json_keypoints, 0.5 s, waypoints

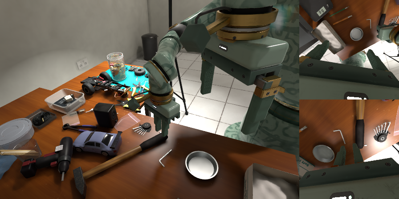R 615 6 101, 3 2 -100, 38 -93 -1, 22. L 547 177 307, 0 0 -100, 0 -100 0, 110. Camera 729 372 495, -18 -80 -57, -96 28 -8
{"right": {"points": [611.2, 3.3, 221.2, 607.3, 25.3, 101.4, 623.1, -13.2, 101.1]}, "left": {"points": [547.0, 177.1, 427.3, 546.9, 112.2, 307.2, 546.8, 242.2, 307.3]}}

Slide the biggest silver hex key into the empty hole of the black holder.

{"right": {"points": [624.3, 36.0, 157.0, 621.0, 58.6, 37.4, 638.8, 21.1, 37.1]}, "left": {"points": [547.1, 177.5, 427.0, 547.0, 112.5, 307.0, 547.0, 242.5, 307.0]}}
